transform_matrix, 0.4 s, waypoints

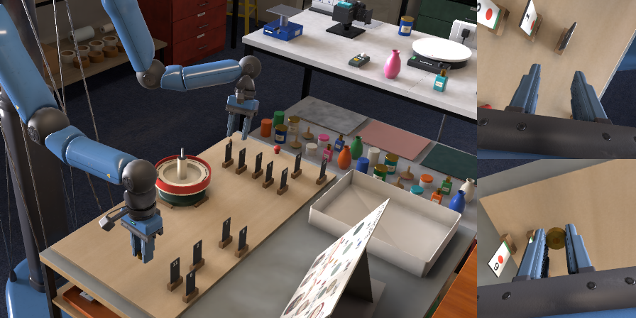R 636 -231 116, 0 0 -100, -100 7 0, 25. L 455 391 103, 9 -33 -94, -97 -26 0, 41. Base. Camera 1400 -960 1066, -48 69 -54, 80 60 6
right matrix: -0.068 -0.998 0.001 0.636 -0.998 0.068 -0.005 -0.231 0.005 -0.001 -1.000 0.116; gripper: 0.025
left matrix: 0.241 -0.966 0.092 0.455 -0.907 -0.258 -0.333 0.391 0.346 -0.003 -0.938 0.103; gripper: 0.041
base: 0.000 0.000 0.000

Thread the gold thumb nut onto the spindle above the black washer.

right matrix: -0.068 -0.998 0.002 0.636 -0.998 0.068 -0.005 -0.231 0.005 -0.003 -1.000 0.116; gripper: 0.000
left matrix: 0.241 -0.966 0.093 0.455 -0.907 -0.259 -0.333 0.391 0.346 -0.004 -0.938 0.103
base: -0.055 0.000 0.000
